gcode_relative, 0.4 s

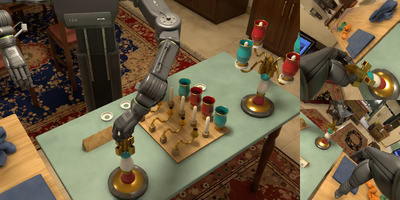R 484 -200 393, 0 0 -100, 87 50 0, 81, tips 13 -10 103, 18 89 104, 3 90 105, -11 90 102, -24 88 86. L 673 129 273, 0 -1 -100, -42 91 -1, 21, tips 12 -23 104, 21 -58 105, 4 -56 104, -8 -36 47, -18 -35 42. Base. Camera 1412 151 1090, -74 6 -67, 9 100 -1

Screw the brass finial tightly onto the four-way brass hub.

T2 G91 G1 X0.1 Y0.4 Z-0.2 A0.0 B0.0 C5.4 S8.8
T2 M100 (thumb) 4.4 29.2 12.9
T2 M100 (index) 2.4 -18.2 5.8
T2 M100 (middle) -0.7 -12.3 5.0
